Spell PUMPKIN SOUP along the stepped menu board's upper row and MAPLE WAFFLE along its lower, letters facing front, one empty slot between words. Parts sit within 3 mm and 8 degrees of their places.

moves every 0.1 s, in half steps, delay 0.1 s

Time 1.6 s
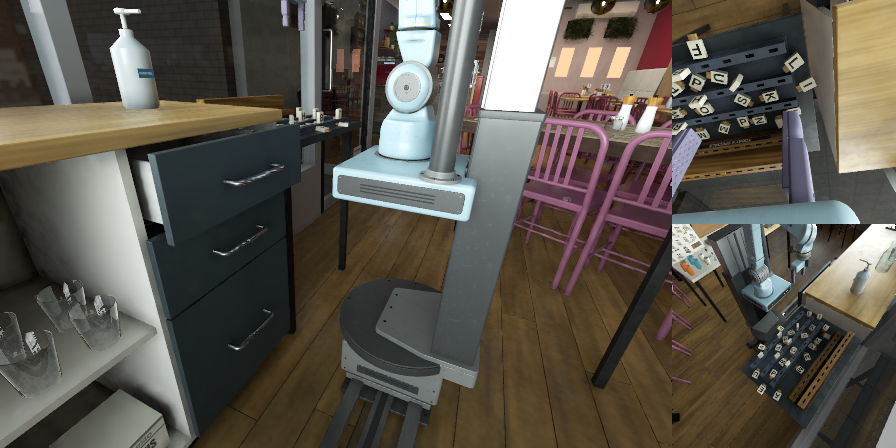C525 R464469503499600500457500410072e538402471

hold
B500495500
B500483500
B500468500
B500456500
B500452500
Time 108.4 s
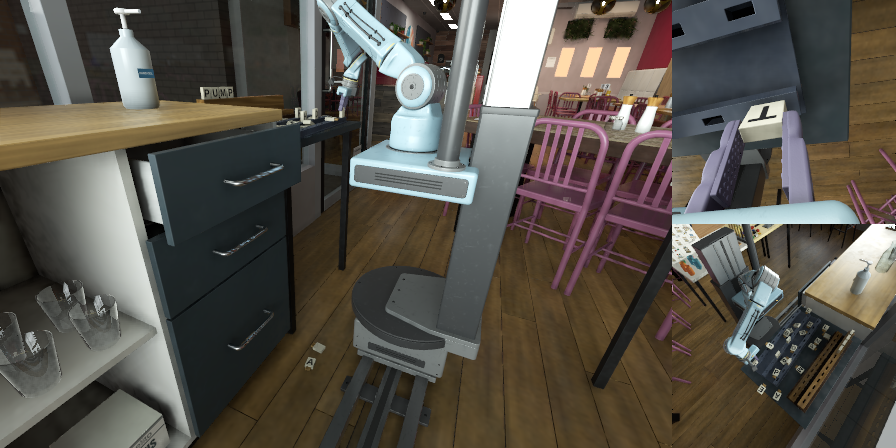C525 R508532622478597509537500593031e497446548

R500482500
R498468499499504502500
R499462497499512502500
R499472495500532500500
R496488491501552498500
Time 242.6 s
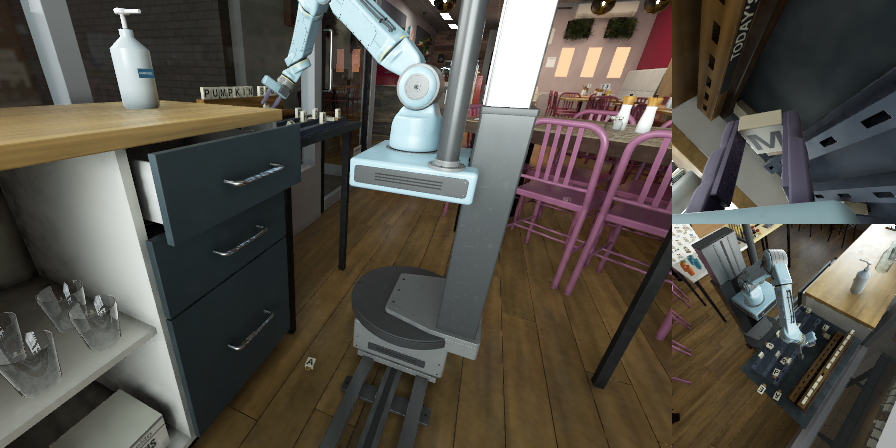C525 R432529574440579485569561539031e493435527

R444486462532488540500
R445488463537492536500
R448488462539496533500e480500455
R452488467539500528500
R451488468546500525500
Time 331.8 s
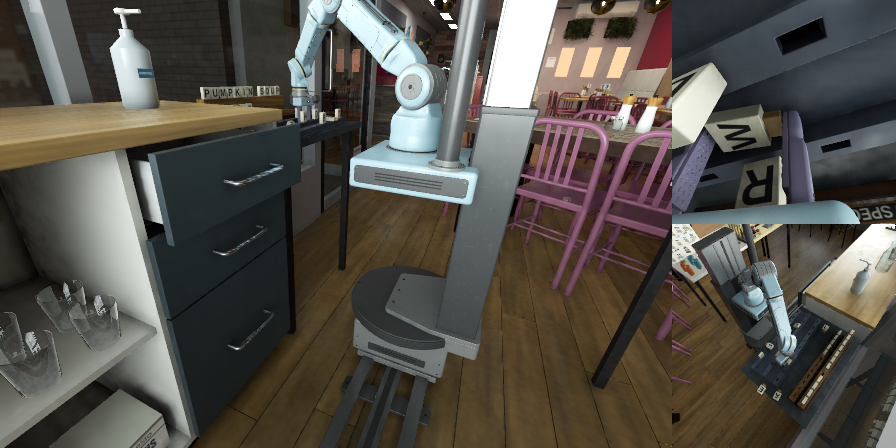C525 R463544597500600500450500414058e500441545

hold
hold
hold
hold
R500500500500500500490
hold
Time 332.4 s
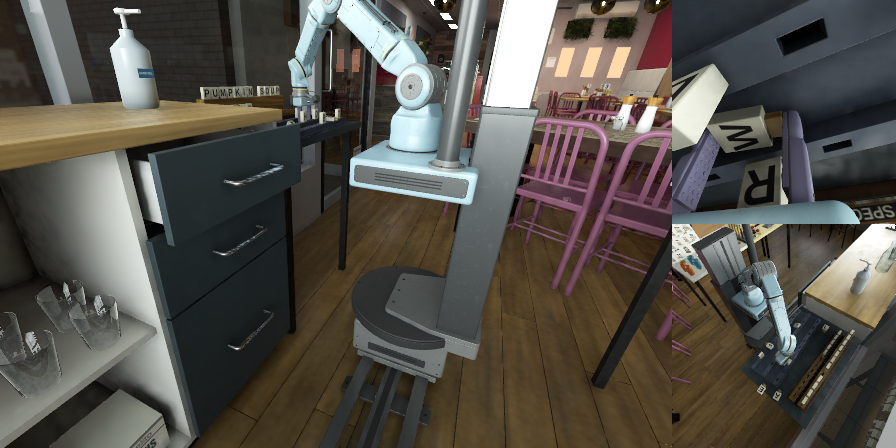C525 R463544597500600500449500414052e500441545

hold
R500494500
R500484500
R500462500
R500442500
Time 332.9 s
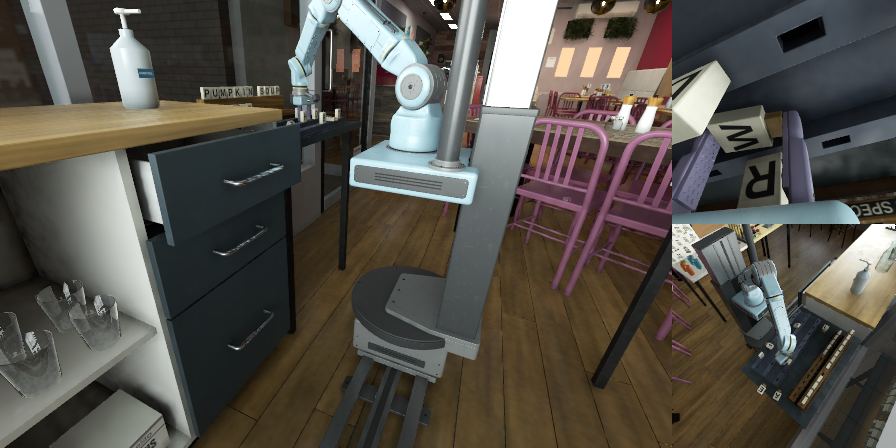C525 R464541597500600500449500414052e501438543

R501430503
R498426508500502500500
R493432531500512500500
R489446557500522500500
R486482578500530500500
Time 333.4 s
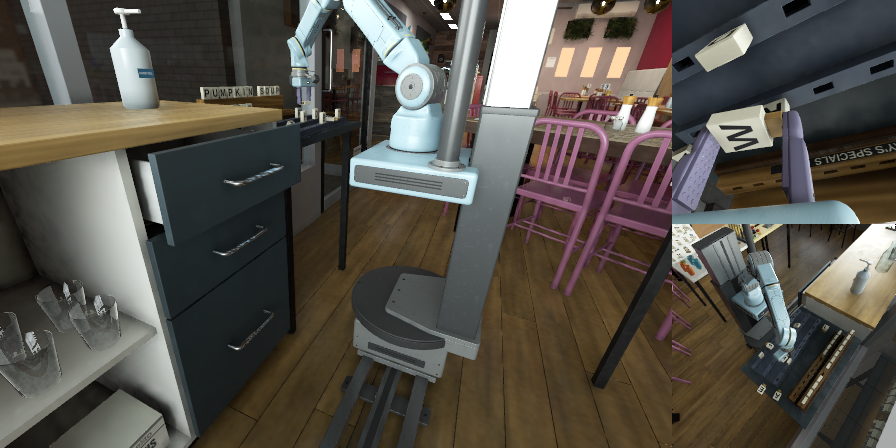C525 R463522602500600501444500417052e504435542

R486518578500532500500
R489550554500522500500
R496566526500510500500
R499568506
R499558502
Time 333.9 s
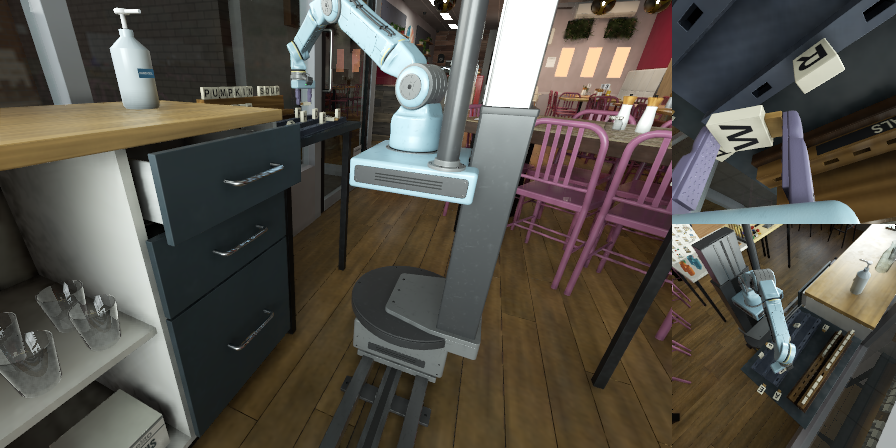C525 R460531616500600500429500430052e499448552

R500538500
R500520500
R500508500
R500504500500500500510
R500502500500500500506
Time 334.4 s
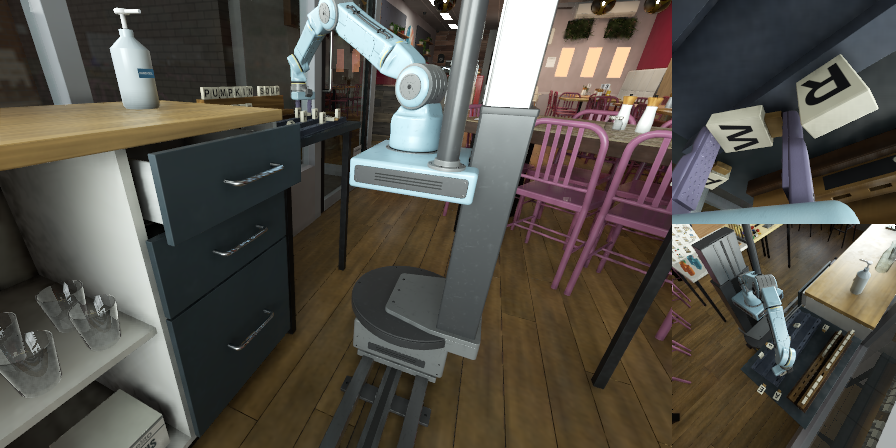C525 R460539616500600501429500429052e498451553

hold
hold
hold
hold
R498492499
R499484497
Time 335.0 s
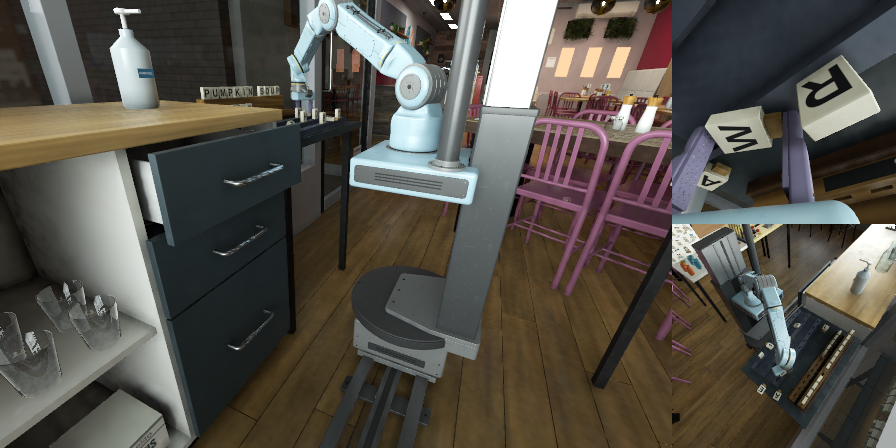C525 R460539616500600501429500430058e498451553

R501472498499496502500
R502466501501488503479
R507472504500468507500
R511486504499446513500
R518494509499428518500
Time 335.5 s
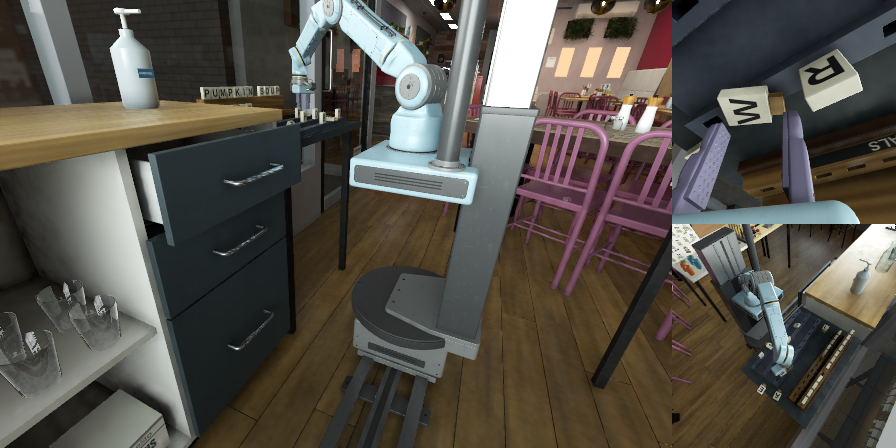C525 R461532616494600500448497414037e504446554

R520494510501416522500
R522496511500412523500
R521496508498412522500
R523496509500412523500
R523496509500412523500
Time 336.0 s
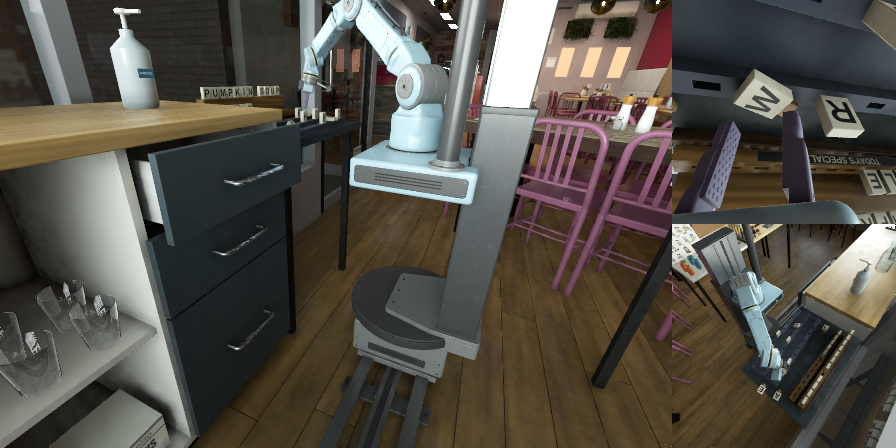C525 R467531619478597488529494404037e521445566

R521496508499422521500
R515496507500442516500
R510502503499464509500
R504512500500482504500
R503516499
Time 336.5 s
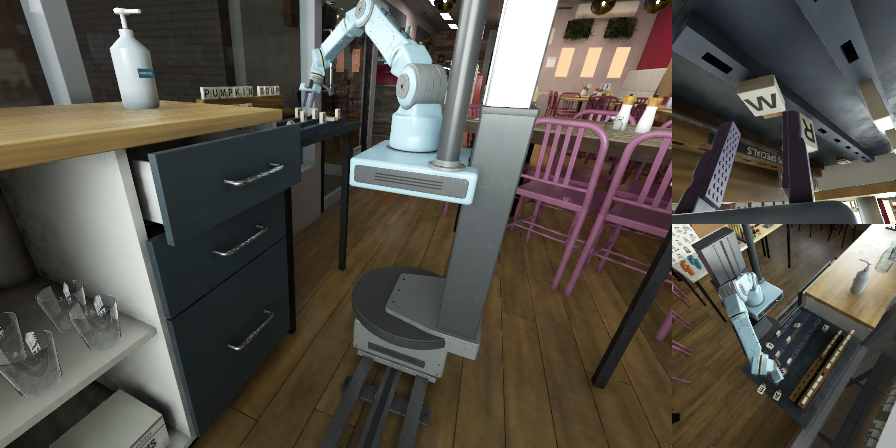C525 R471531620476594476570500429037e528450572

R502514501
hold
R498502499
hold
hold
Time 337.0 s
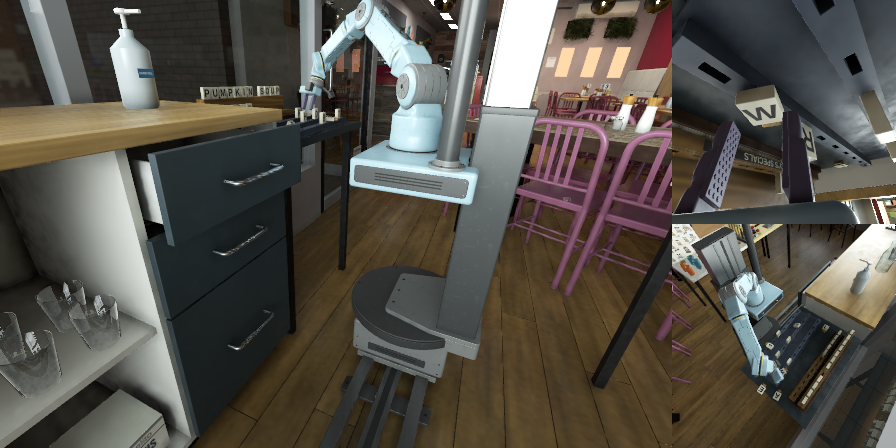C525 R471533620475594476571500429037e528451573

R500502500
R499516502
R498528503501500498500
R498526503
R499518502
R501510503
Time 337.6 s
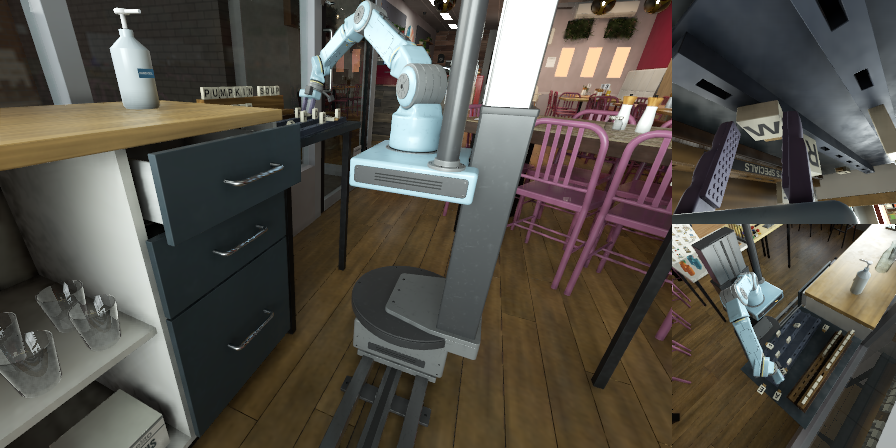C525 R471538621476594476571500429037e527454574

R499504502500500500487
hold
R499500502
hold
hold
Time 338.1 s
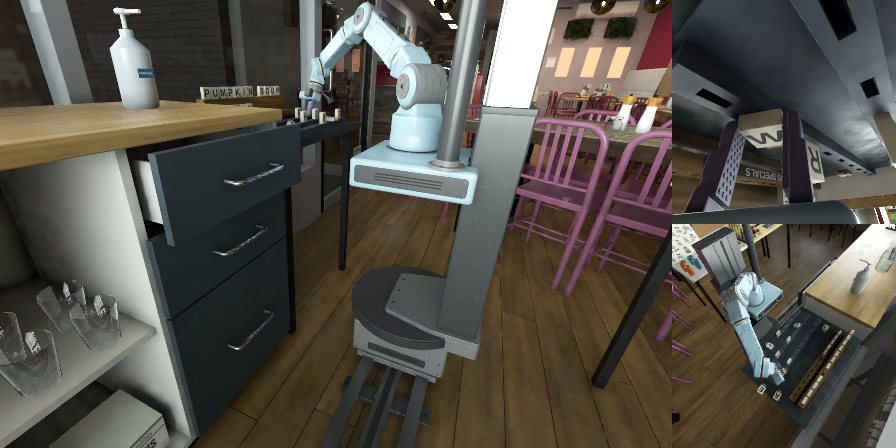C525 R470539621476594476571500429031e527455575

hold
R500500500500500500490
hold
hold
R500492500
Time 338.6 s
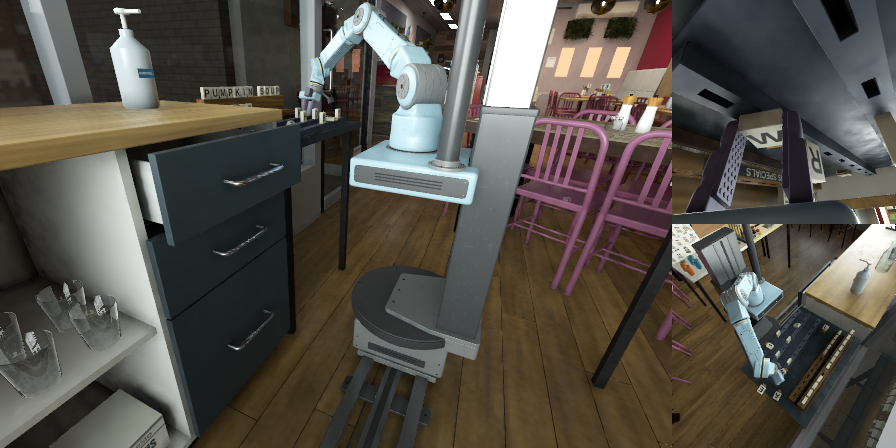C525 R470539621476594476571500429031e527455575

R500484500
R498470499504498500500
R495462497509496501500e493470480
R483470494523486500500
R470484491539474500500
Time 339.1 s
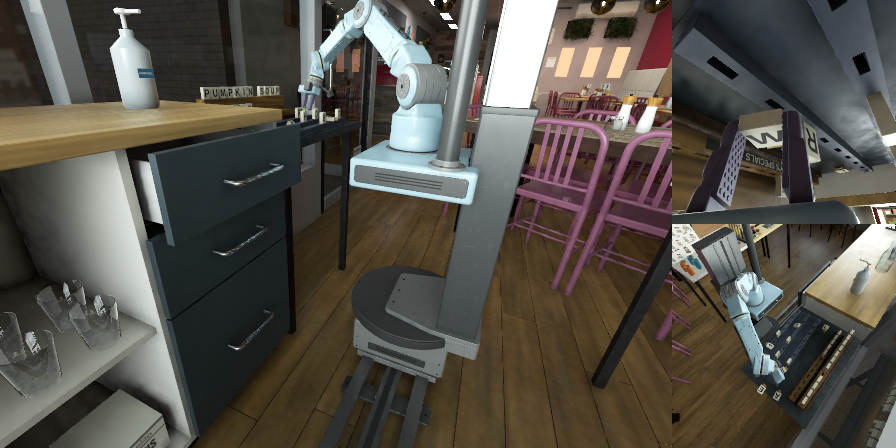C525 R468531620477597487576509436031e526449570

R459490487554464500500
R453490486561456499500
R448490485564452499500
R445488486563450500500
R445486483560448501500
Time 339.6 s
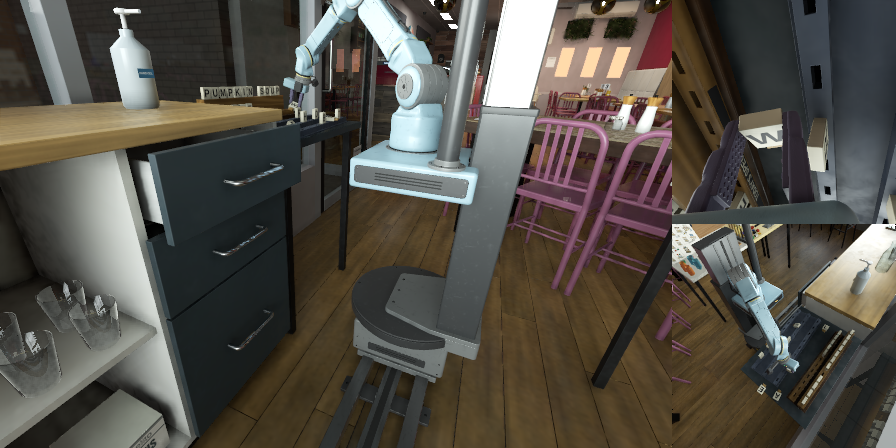C525 R455529617475593528593531481031e518436555

R445488483559446503500
R445488483556446503500
R444486480554446504500
R445486479552444506500e427506428
R445486479550446509500e436516443
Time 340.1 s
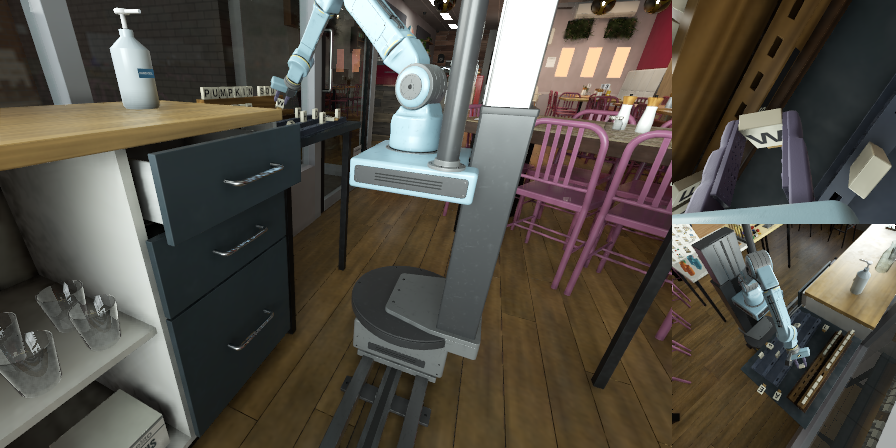C525 R440525611450569552585527545031e501433537

R445484479551444512500e447524464
R443484475553442513500e460528485
R449486476547448514500
R456488480538456514500
R468494488525470508500
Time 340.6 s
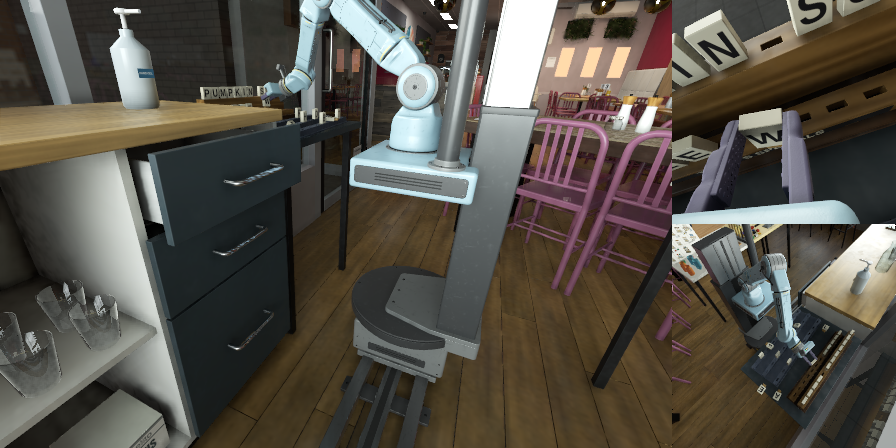C525 R426521605419539544549503587031e491440533

R479506497511484504500
R486510501505494503500
R491510504502498501500
R495506501
hold
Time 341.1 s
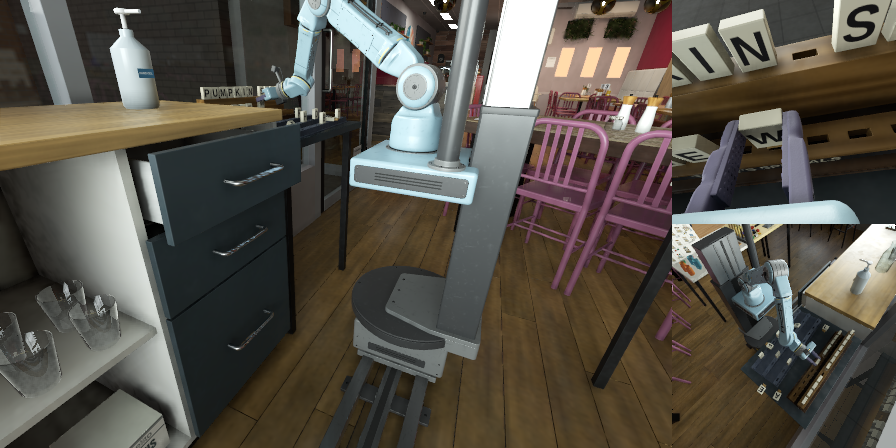C525 R422523605415534540542499591031e489444535

R500500500
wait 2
R500502500
R500506500
R498510499
R498510499
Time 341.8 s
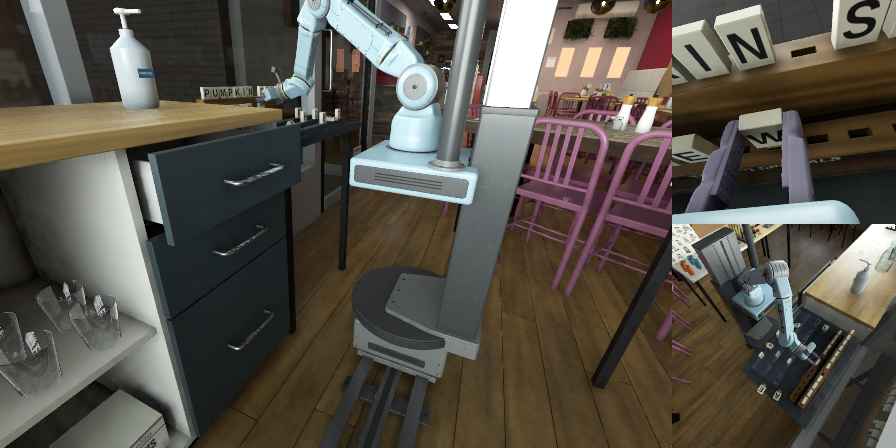C525 R422524605415534540543499591031e489445536

R500510500
R500510500
R500512500
R500510500
R500508500
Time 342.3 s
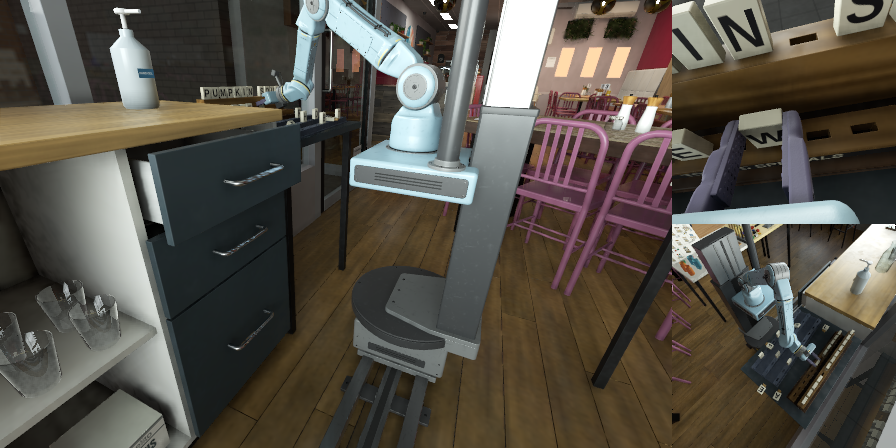C525 R422527605415534540542499591031e488447536

R500504500499500502510
R500502500500500500506
hold
hold
hold
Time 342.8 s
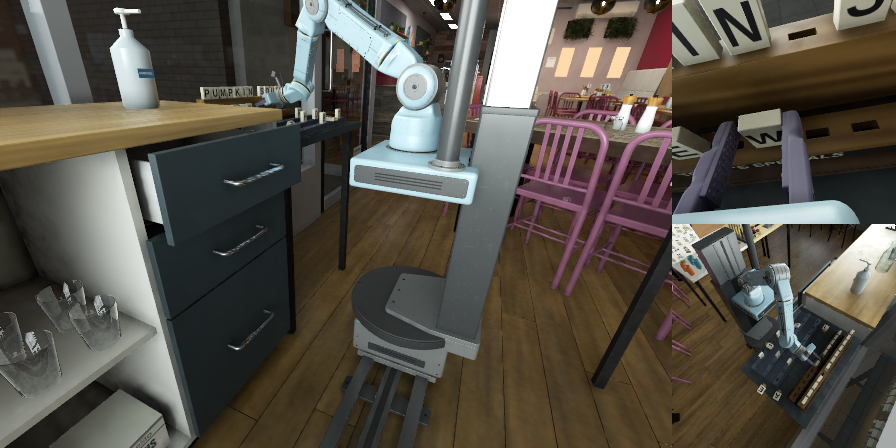C525 R422528605415534540543499591037e488447537

hold
R505498499
R512494496
R519488495
R523486500497504501500
R530488516490514497500
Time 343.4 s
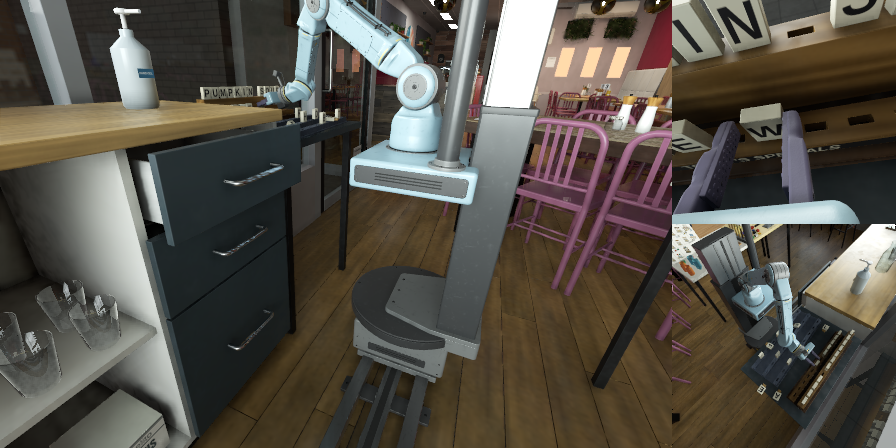C525 R425526604415534540543499590037e490444536

R534492537484526492500
R548494559475542487500
R561498576468554483500
R565500579468556483500
R561506569472552485500
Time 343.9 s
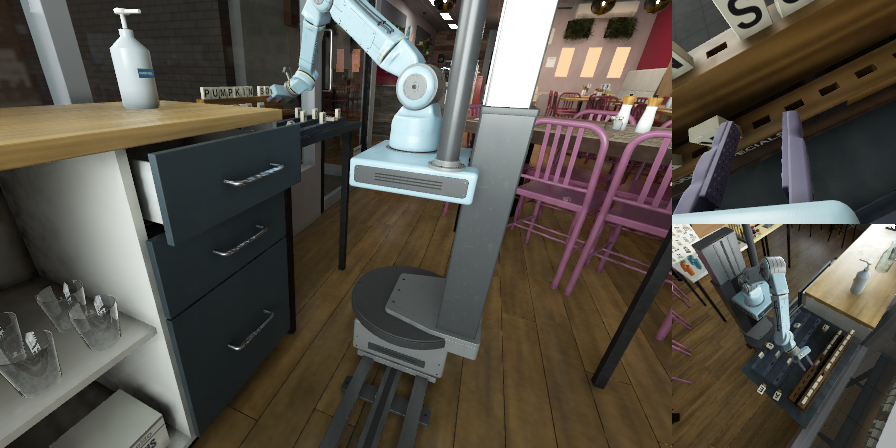C525 R438524619438553557572511568037e494440536

R557510564472550485500
R557512564472550485500
R559514565472550485500
R560520564472550485500e530530562
R561524562472550485500e513546557
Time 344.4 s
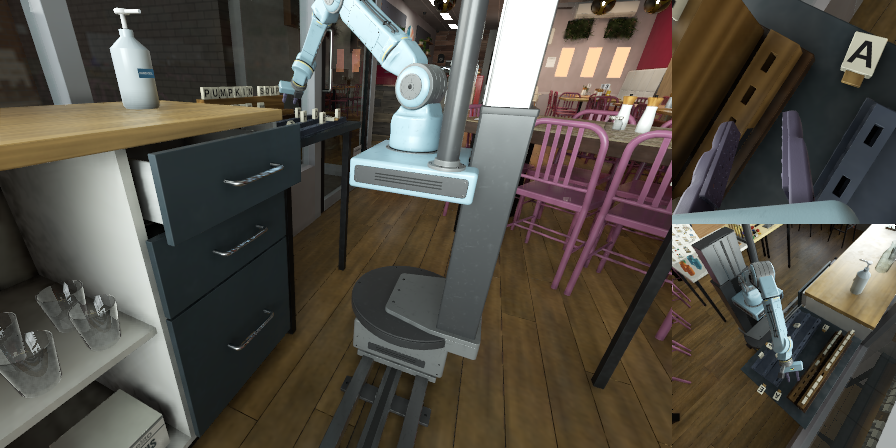C525 R454528637476575561596513523037e504443551

R557528560469550486500e503560558
R553528555472546488500e499568556
R546528544477540488500
R528524526485526491500
R513520513493512496500
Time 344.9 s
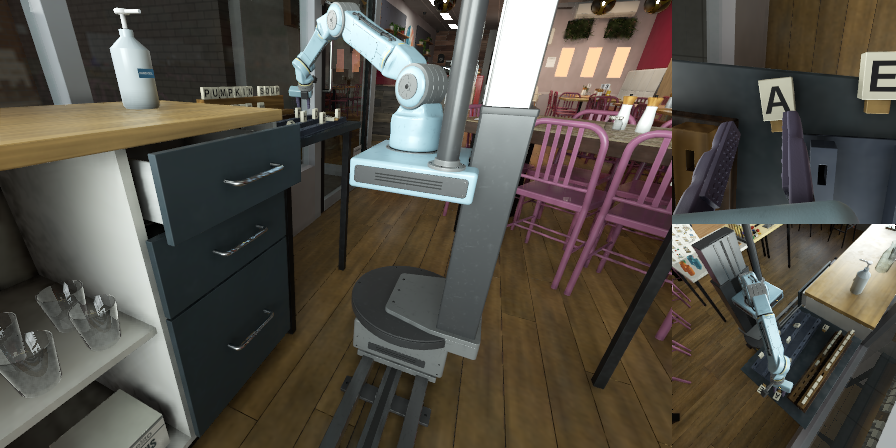C525 R469535652508590543598501480037e504460565

R503514502
R502512501
hold
R500504500
hold
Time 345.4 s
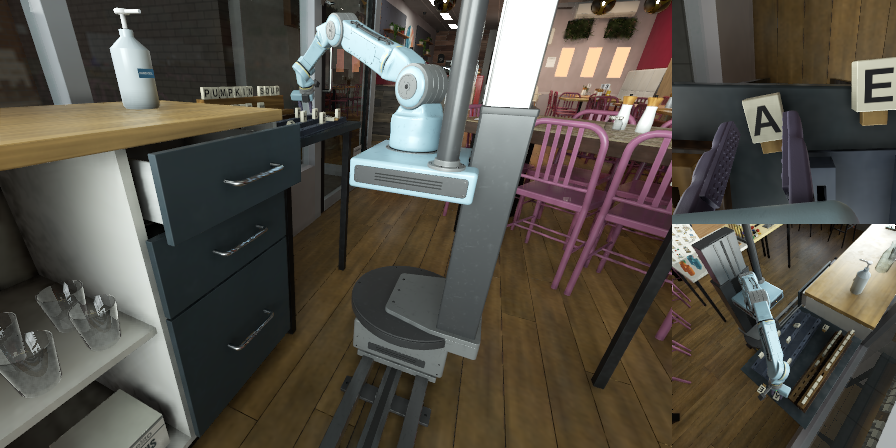C525 R469538652510590542597500477037e503462566

hold
R500514500
R500528500
R497528501
R497516501
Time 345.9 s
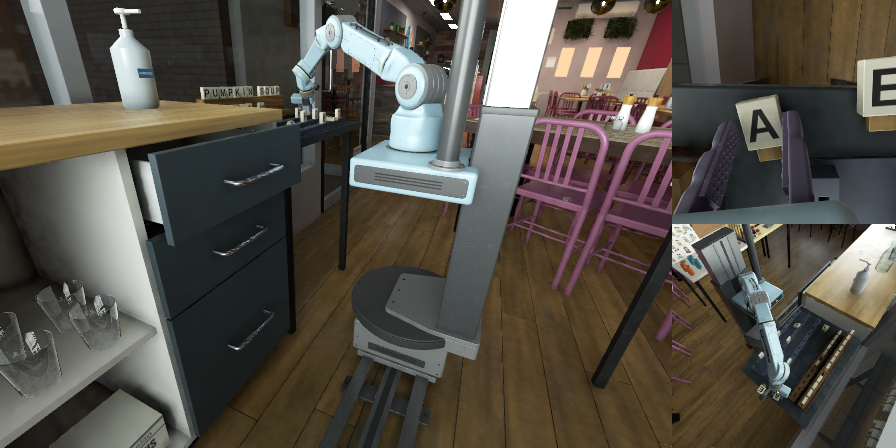C525 R469543652510590542597500477037e503464566

hold
R500504500500500500487
hold
R497502501
R497500501
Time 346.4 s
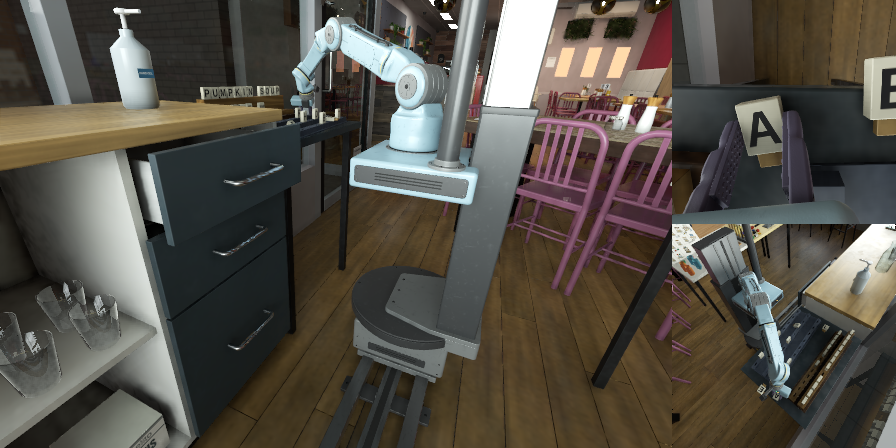C525 R469544653510590542597500477031e502465567

hold
hold
R500500500500500500490
hold
hold
R500492500
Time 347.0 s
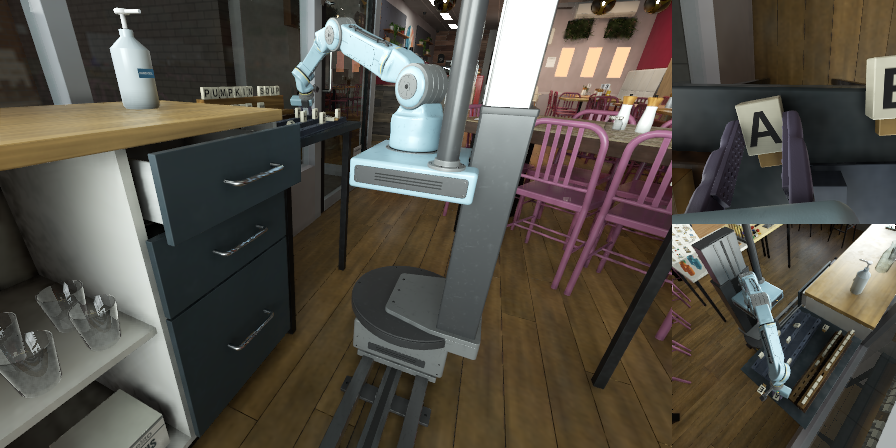C525 R469544653510590542597500477031e502465567

R501482498
R504468486500504500500
R508462467500512500500
R517470436499526502500
R525488412497534501500
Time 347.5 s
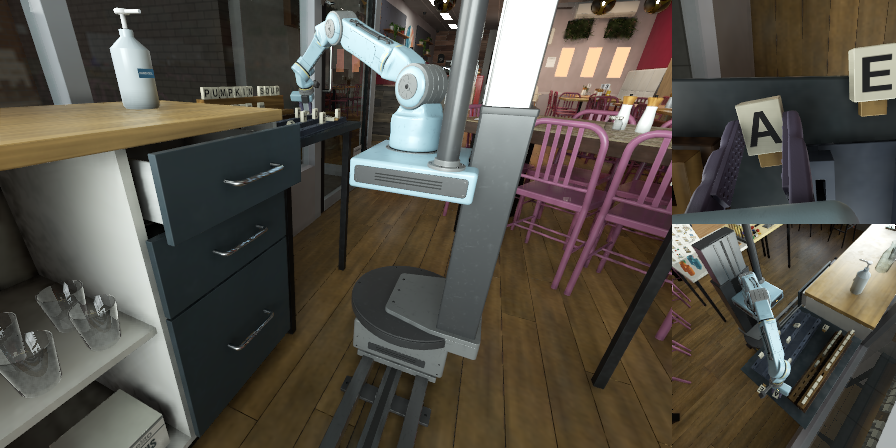C525 R470537647512590541595501470031e502455560

R521500426498528499500
R512508453500518500500
R505512480500510500500
R501510494
R500508500
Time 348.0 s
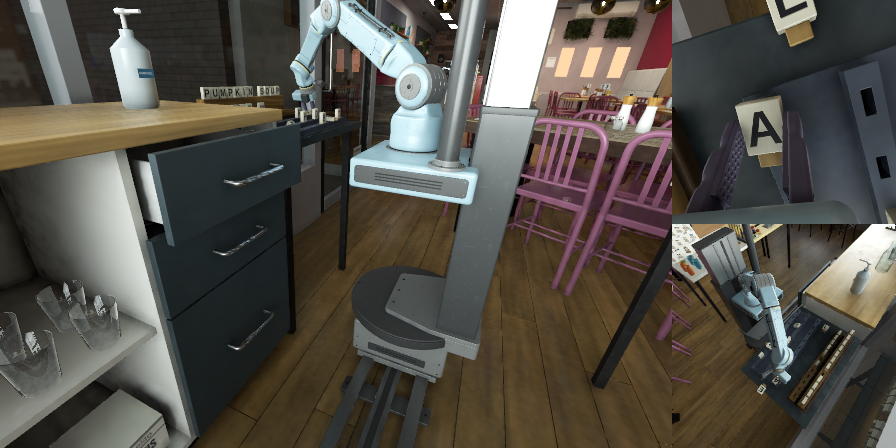C525 R474538633519591538588501453031e499450553

R500504500500500500510
R500504500498500499506
hold
R500500500500500500500
hold
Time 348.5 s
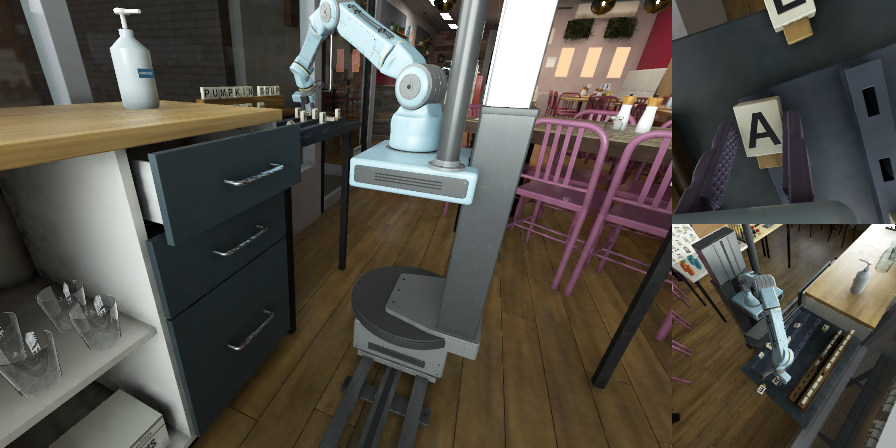C525 R474539633520591537588500453037e499450554

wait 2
R500494500
R501486498
R503478499497500501500
R503474502492500505500
R507468509473500514500
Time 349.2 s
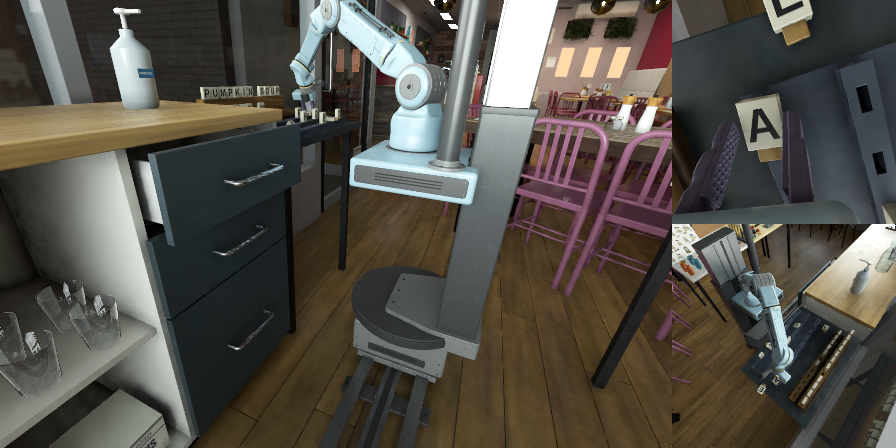C525 R474535633519591536588500453037e501448554

R508468514453500523500
R510484518445500530500
R509504517441500532500
R508516514451500527500
R505518510468500518500
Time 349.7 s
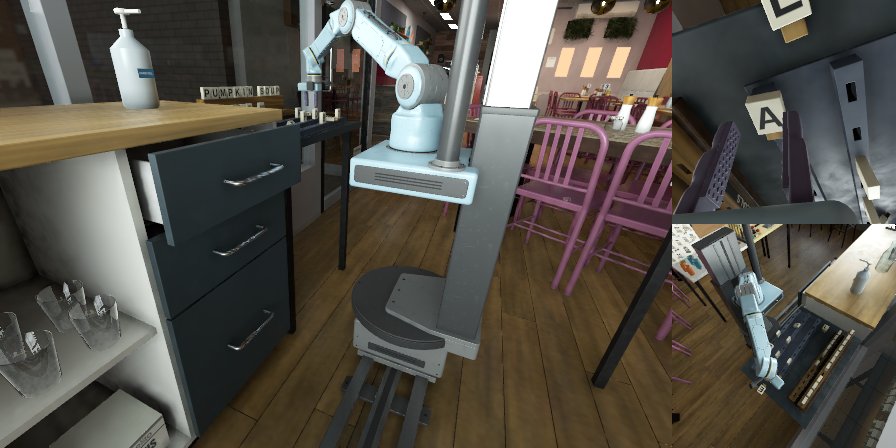C525 R476531637496600493588500453037e517460573

R502512504485500510500
hold
hold
R500504500
R500516500
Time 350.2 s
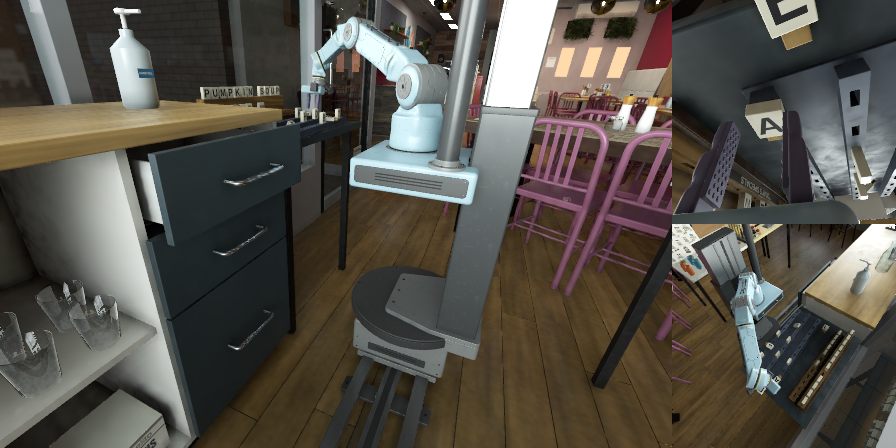C525 R477534638490598483588501453037e519464576

R500526500
R499524502
R499516502
R499508502500502500500
R500504500500502500487
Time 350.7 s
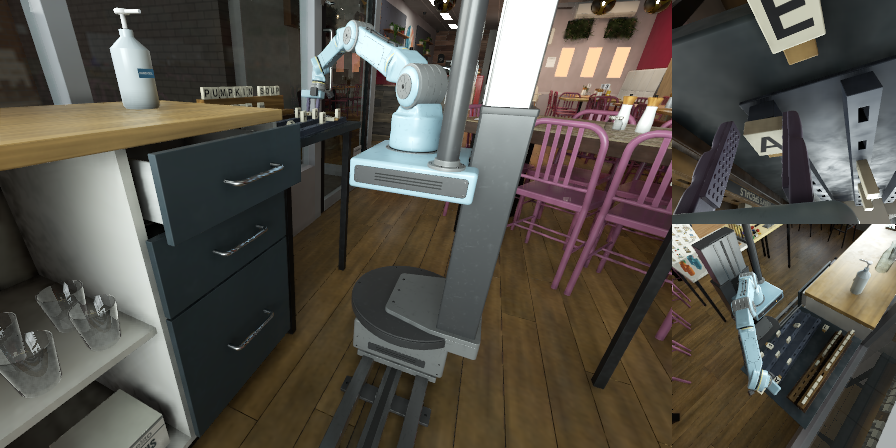C525 R477539638490598483588500453037e519467577

R499502502500500500500
hold
hold
R498500499
hold
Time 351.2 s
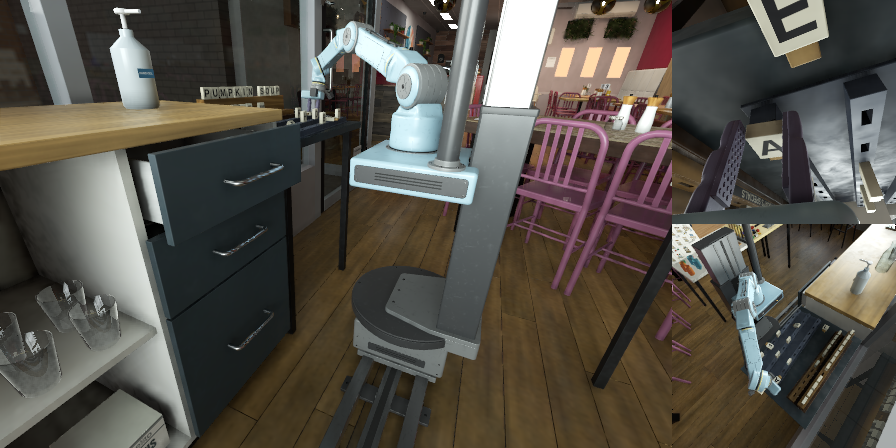C525 R477539638490598483588500452031e518467577

R500500500500500500490
hold
hold
R500494500
R500488500
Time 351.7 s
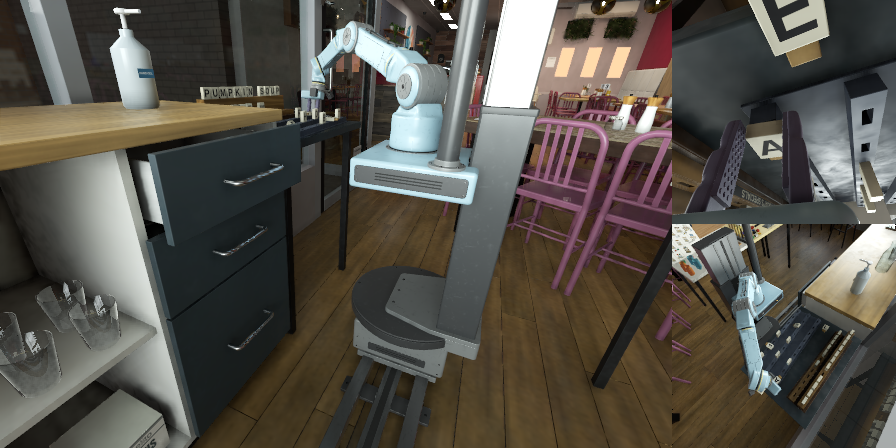C525 R477539638490598483588500452031e518467577

R497480498504498500500
R490476497512496500500
R479478492527490498500
R470486487542482497500
R462486482548476498500
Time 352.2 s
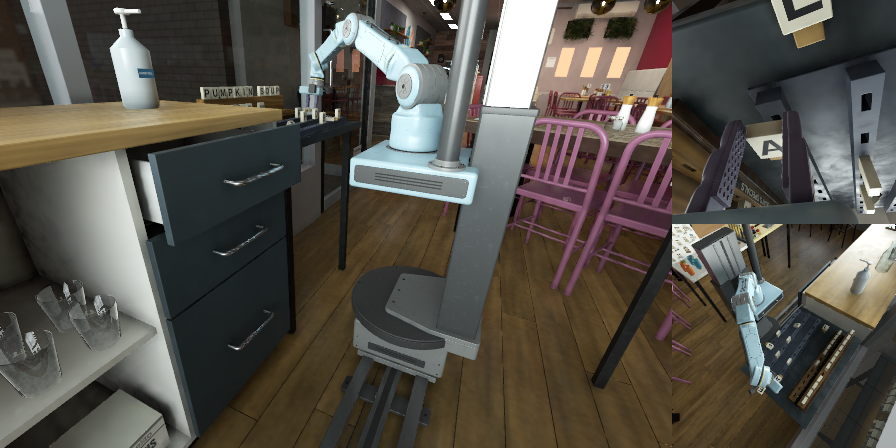C525 R473534637492600497591506458031e516455570

R459486483552472499500
R453484481555466498500
R448482478557462499500
R444482476557456499500
R443480475553452501500
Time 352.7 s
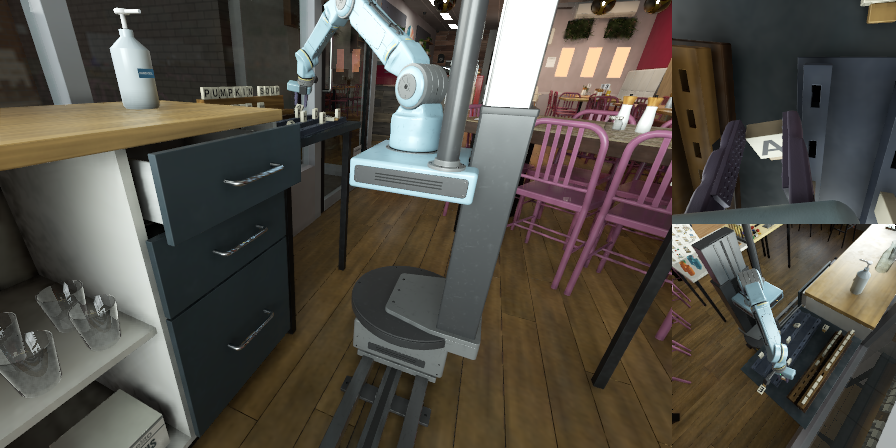C525 R459529631485587547599517500031e508440552

R443480475549450504500
R445480474547450507500
R445480474543450510500e446504438
R445480472542448511500e466506463
R445480472541448513500e480508486
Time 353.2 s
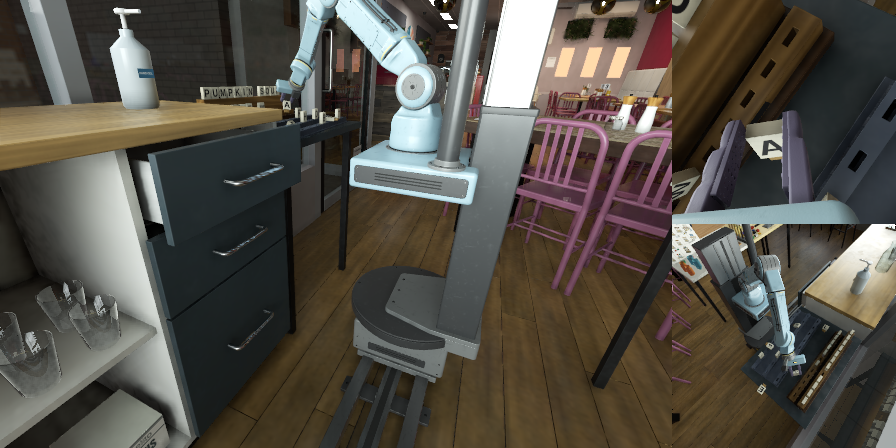C525 R445524624456563564587513547031e495438535

R443478471541446517500
R444480469539444521500
R450482470533448522500
R456482472528454524500
R466490479519468519500
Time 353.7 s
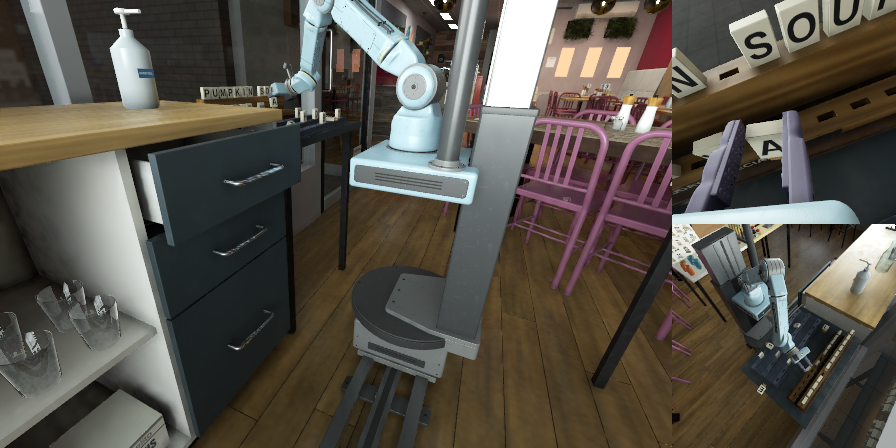C525 R431519615419530550552501585031e493443540

R478504494510482511500
R485510502504492505500
R491510504
R495506501
R497502501
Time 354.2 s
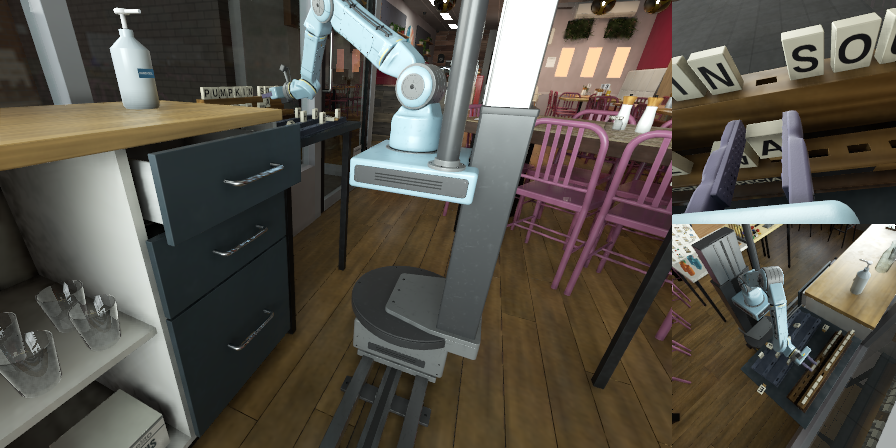C525 R426520614411521541542498591031e492447544

hold
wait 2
R500502500
R500506500
R500510500
R500510500
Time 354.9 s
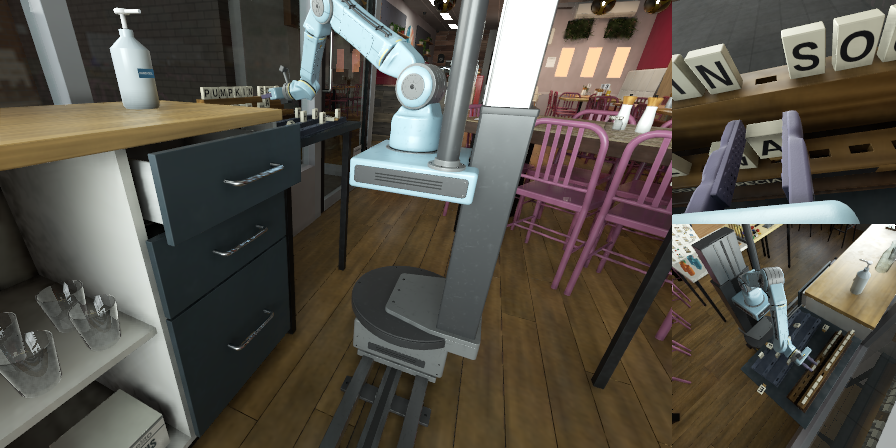C525 R426521614411521541542498591031e492448544

R500508500
R500506500
R500506500
R500504500500500500510
R500502500500500500506
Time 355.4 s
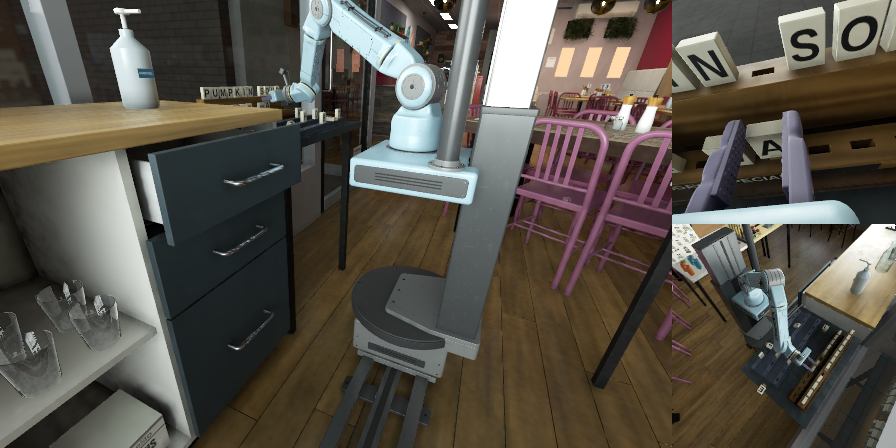C525 R426523614411521541542498591033e491449544

hold
hold
hold
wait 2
R503494499
R507488497
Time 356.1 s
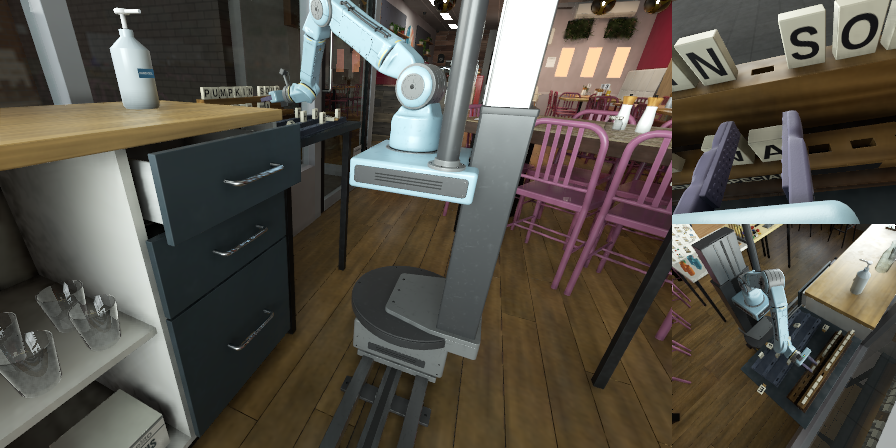C525 R426523614411521541542498591037e492449544

R513482494495498497500
R523480488489494491500
R545482483479488480500e526456483
R566486476469482470500e522456471
R574492474469482463500e512462465
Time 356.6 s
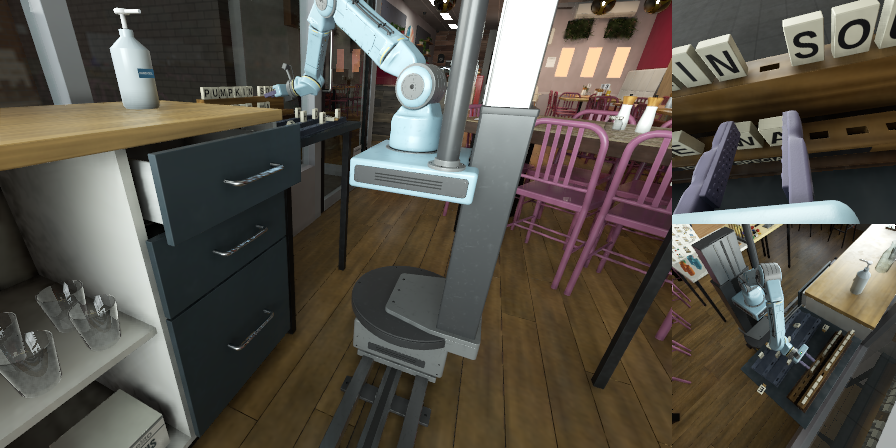C525 R434518611412535532536505593037e497439540

R576496474472482457500e503472464
R582500472475482452500e492484463
R590506470476482443500e483492462
R596514469479484434500e483496466
R603524468483488427500e476504469
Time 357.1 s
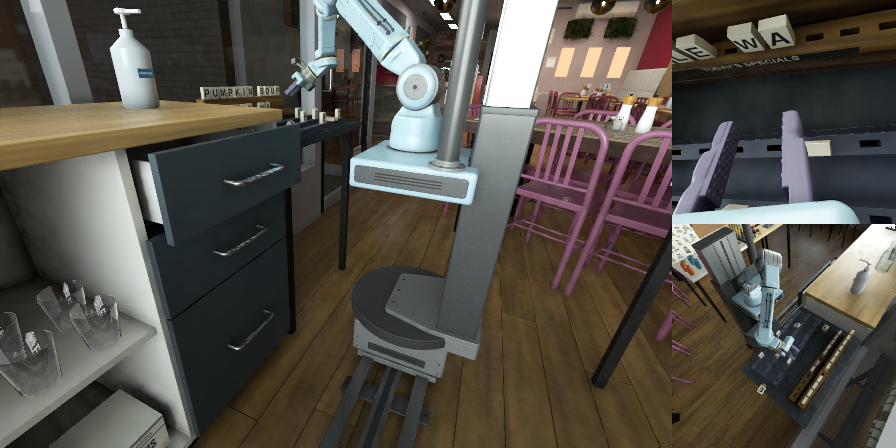C525 R457518603435575505525516596037e495435531

R607536469486494422500e461520467
R606544470490498419500e443540466
R600544474492502420500e440550468
R582538479494506431500e446552477
R562532486497508447500
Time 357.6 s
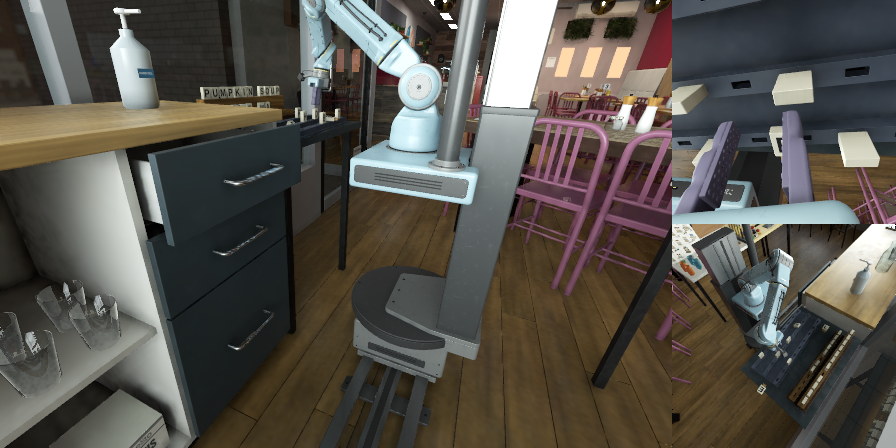C525 R485528595500600493531506595037e483444523

R534526490498504468500
R513520494499502486500
R504514498
R500512500
hold
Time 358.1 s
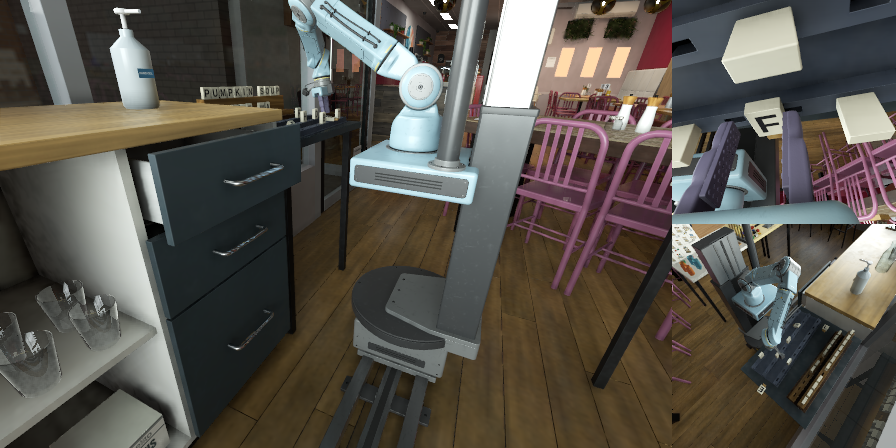C525 R491533593520598492535501594037e478450522

hold
hold
R498512499
R498524499
R498524499499500502500
